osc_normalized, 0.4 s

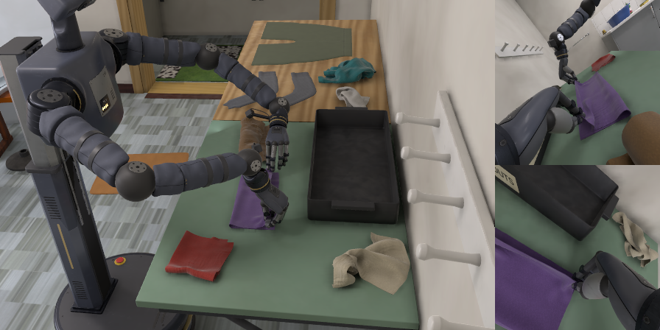R 619 -156 36, -30 9 -95, 95 6 -30, 0, tips 13 44 124, 22 50 126, 2 48 124, -13 47 122, -28 49 109. L 597 104 39, -2 -47 -88, -7 88 -46, 0, tips 12 -46 123, 22 -50 126, 8 -56 128, -13 -47 122, -27 -49 110. Base. Camera 801 -1345 1019, -16 82 -55, 99 15 -6

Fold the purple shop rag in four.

[-0.124, 0.000, 0.299, 0.011, -0.087, -0.001, 0.99, 0.000, 0.000, 0.000, 0.000, 0.000, 0.000, 0.000, 0.000, 0.000, 0.000, 0.000, 0.000, 0.000, 0.000, 0.000, -0.090, -0.007, 0.262, 0.080, 0.013, -0.002, 1.00, 0.000, 0.000, 0.000, 0.000, 0.000, 0.000, 0.000, 0.000, 0.000, 0.000, 0.000, 0.000, 0.000, 0.000, 0.000, 0.000, 0.000, 0.000]
